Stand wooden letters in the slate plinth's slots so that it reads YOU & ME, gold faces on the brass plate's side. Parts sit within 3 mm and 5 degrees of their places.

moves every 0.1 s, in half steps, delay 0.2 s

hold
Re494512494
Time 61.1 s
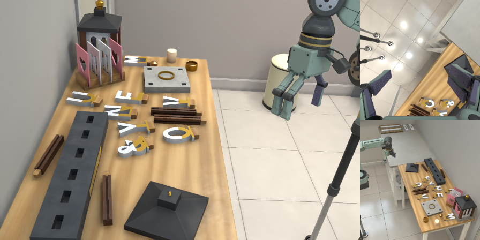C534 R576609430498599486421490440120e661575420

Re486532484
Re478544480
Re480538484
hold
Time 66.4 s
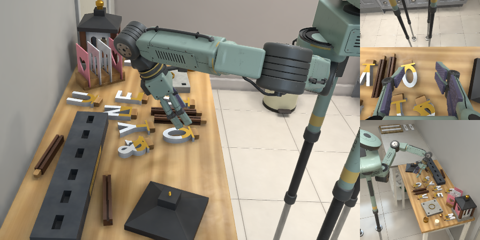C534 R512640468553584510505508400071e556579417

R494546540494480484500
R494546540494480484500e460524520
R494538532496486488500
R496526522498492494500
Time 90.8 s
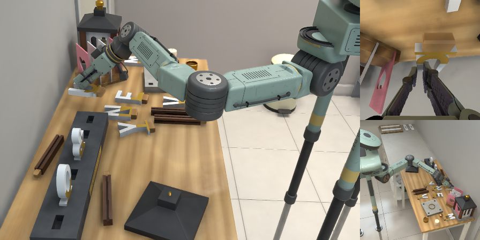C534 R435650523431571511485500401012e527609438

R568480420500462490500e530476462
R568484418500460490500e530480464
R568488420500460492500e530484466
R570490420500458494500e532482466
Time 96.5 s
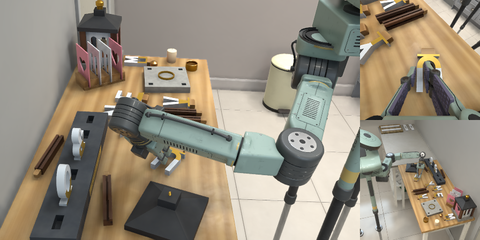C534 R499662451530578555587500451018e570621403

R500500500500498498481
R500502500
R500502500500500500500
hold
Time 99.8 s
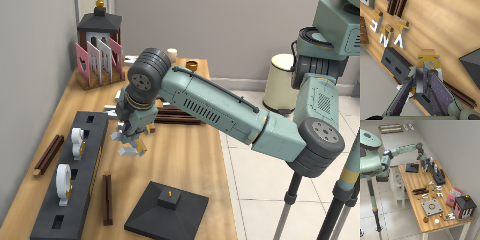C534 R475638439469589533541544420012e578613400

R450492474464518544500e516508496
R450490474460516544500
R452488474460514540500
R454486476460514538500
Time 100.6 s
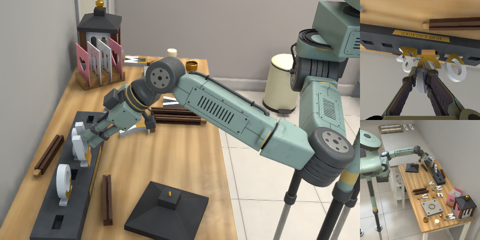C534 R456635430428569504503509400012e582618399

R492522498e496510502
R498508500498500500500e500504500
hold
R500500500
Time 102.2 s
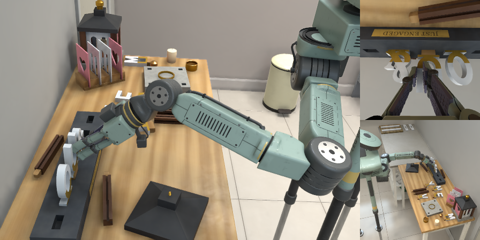C534 R453643429423563500501501400012e583624399

R500512500
R500512500
R500510500
hold
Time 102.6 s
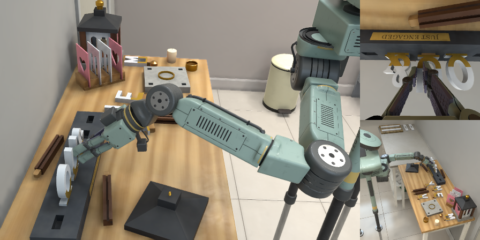C534 R453646429422563500501501400012e584626400

hold
R500502500500500500510
R500502500500500500506
hold
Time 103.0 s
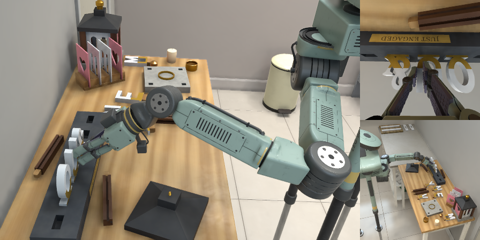C534 R453646429422563500501501400012e584627400

R500500500
R504496500
R514488500
R528476500e520482494
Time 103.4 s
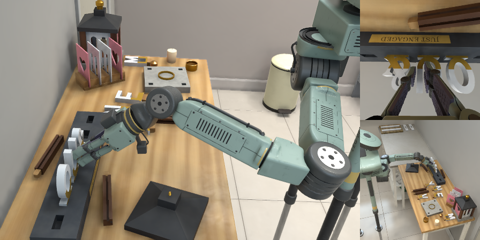C534 R453646428422563500501501400018e584627400

R544464504500500498500e534474490
R554458514500502494540e536470490
R550464540500502488500e512460494
R538478566498502480500e478446500
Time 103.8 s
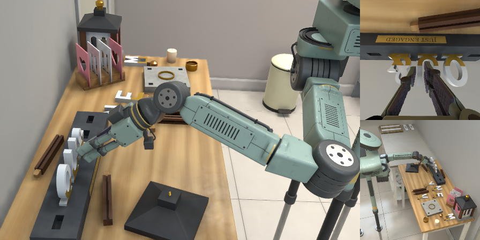C534 R461640430423564500501501400020e590622398

R520496590496502472500e438438508
R508506598496502464500e410432520
R502512604498502462500e394436532
R500512604498502462500e394442540
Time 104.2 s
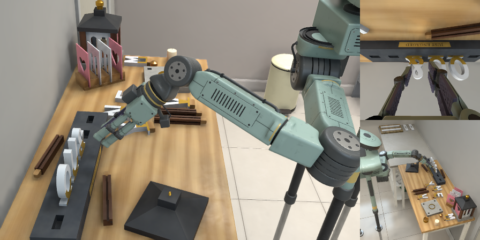C534 R467637443433574499500499400047e580611399

R502512602498502462500
R502512602498502462500
R502510600498504462500
R502512602498504462500e400472574
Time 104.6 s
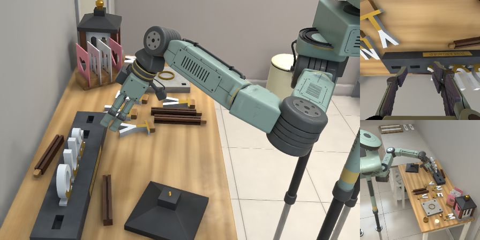C534 R467640465456590498498497400058e558601409

R502512602498504462500e406472582
R502510602498502462500
R504510602498502462500
R502510602498504462500
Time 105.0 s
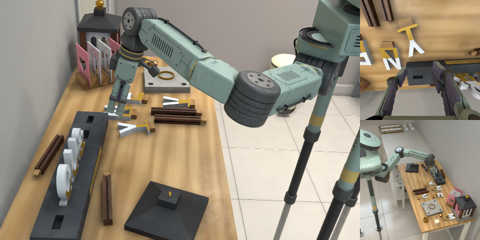C534 R467642486482598498495497400058e538596426

R502512604500504462500e428504606
R504512600500502464500e440488610
R504512602500502464500e448482618
R502514596500504468500e458488616
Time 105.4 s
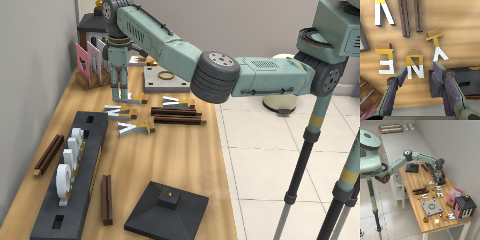C534 R468644507510599497492498400058e523595448

R502526586502502474500e468508598
R504534564502500484500e478520568
R504538538500500492500
R504532516
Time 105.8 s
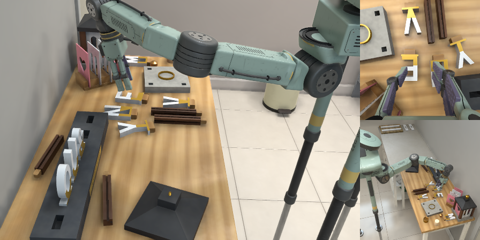C534 R469650528533594497490500400058e516596469

R502520504500500500500
hold
hold
R500514502
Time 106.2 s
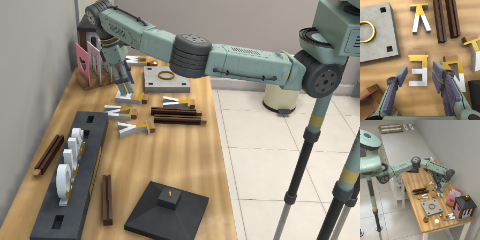C534 R469654530534594496490500400058e515599471

R500528502
R500536502
R500532500
R500526500
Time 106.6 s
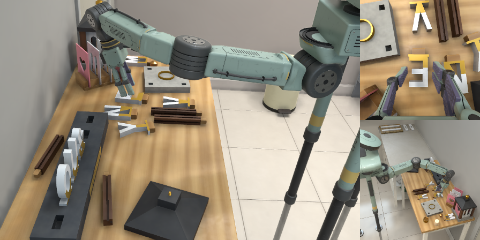C534 R469658530534594496490500400058e514601471

R500518500500500500474
R500512500
hold
hold
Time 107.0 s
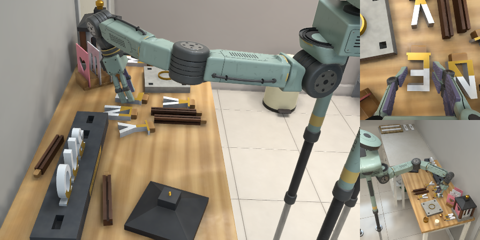C534 R469663530534594496490500400055e514604470

hold
hold
hold
hold
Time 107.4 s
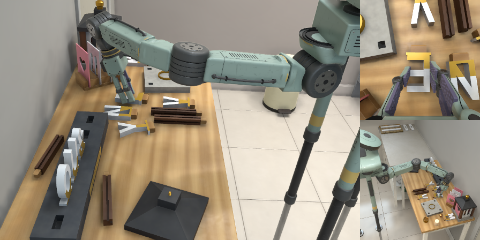C534 R470663530534594496490500400043e514604470

R500498500
R500490500
R500478500
R500466500e504478500
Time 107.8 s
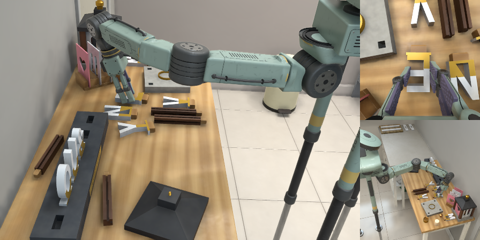C534 R470662530534594496490500400043e514603470

R500460500e504474502
R500464500e504480502
R500470500e502484504
R500484500
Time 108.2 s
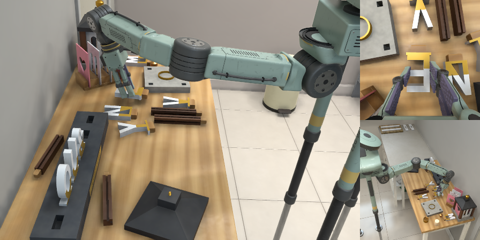C534 R469655530534594497490500400042e515599471

hold
hold
R498488490500500504500
R494478480500500508500
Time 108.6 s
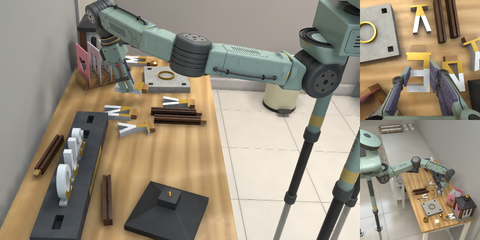C534 R469653530534594496490500400042e515598471

R490470470500498518500
R488472468500498528500
R488472464500498536500
R488474464500498538500
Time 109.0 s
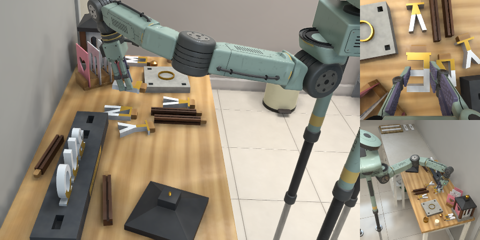C534 R467647524519598496491498400042e518593463

R488476466500498536500e536462438
R486480464500498536500e538462442
R486482462500498538500
R486486460500496538500
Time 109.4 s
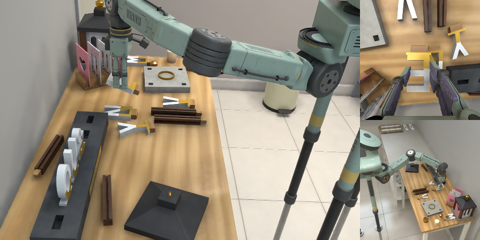C534 R465643517495600496493496400042e525585449

R486488460500498538500e536504438
R486490460500498538500e534518438
R486494458502498538500
R486496458502498540500
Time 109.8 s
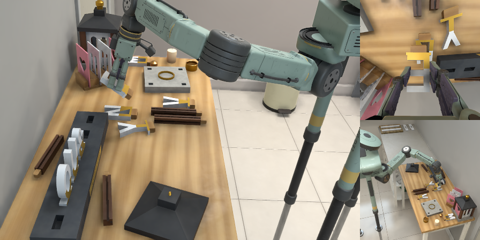C534 R462640509468595496496495400042e533585437

R486496458502498540500
R486496460500498538500
R486496458502498538500
R486494458502498540500e544510456
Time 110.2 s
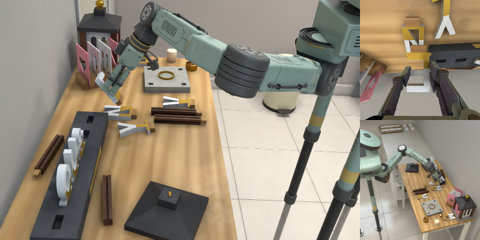C534 R459640501442582496499495400042e542586426

R486494458502498540500
R488492460502498538500
R488490460502500538500
R486490460502500538500
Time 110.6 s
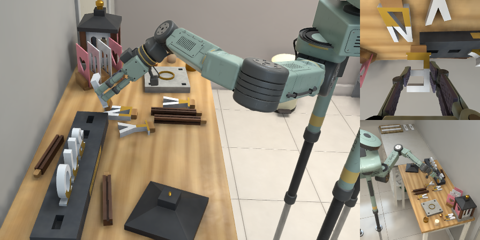C534 R456638492422562497502497400042e550590417

R484494460504500536500e534550468
R482502462504498534500
R482514474502500524500
R484522486500500514500
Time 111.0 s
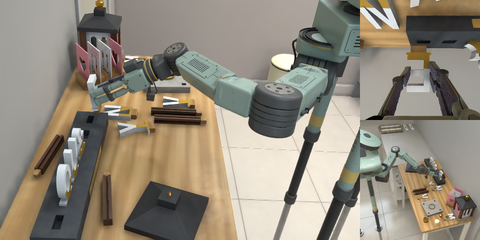C534 R453637484409540498502500400042e557601409

R490518494
hold
hold
hold
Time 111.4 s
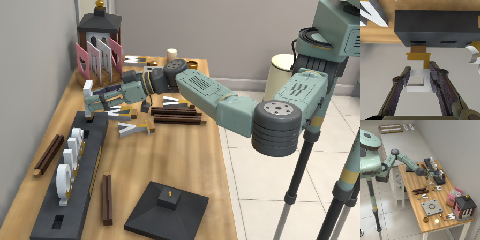C534 R451640482406535498502500400042e558608408

R500502500
R500506500
R500510500500498500500
R500512502
R500512502
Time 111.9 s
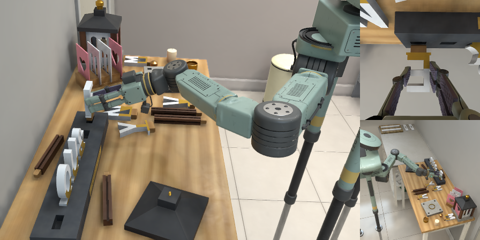C534 R451642482406535497503500400042e558608409

R500512500e496500504
R500512498500498500500e498500500
R502512500
R502512500
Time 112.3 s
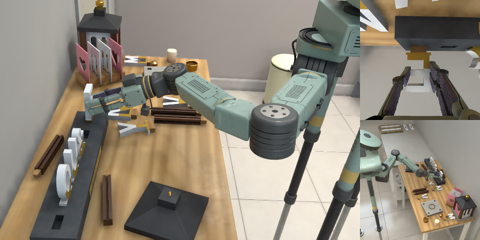C534 R451644482406534497503500400042e557610409

R502512500500500498500
R502512500
R502512500
hold
